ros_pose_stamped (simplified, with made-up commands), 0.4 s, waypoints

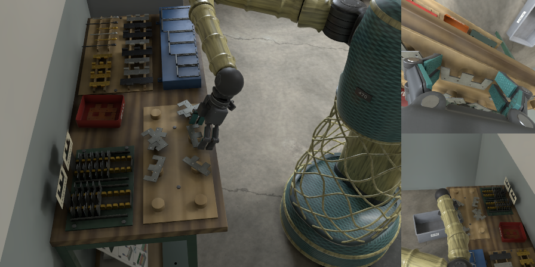R 663 -264 25, 38 -15 -91, 37 93 0, 106. Camera 1198 470 1038, -40 -54 -74, -80 60 -1
pose: {position: {x: 0.6631, y: -0.2641, z: 0.0252}, orientation: {x: 0.183, y: 0.961, z: -0.038, w: 0.204}}
gripper: {position: 0.1061}

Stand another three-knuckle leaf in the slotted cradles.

pose: {position: {x: 0.6625, y: -0.2641, z: 0.0248}, orientation: {x: 0.183, y: 0.961, z: -0.038, w: 0.204}}
gripper: {position: 0.0886}
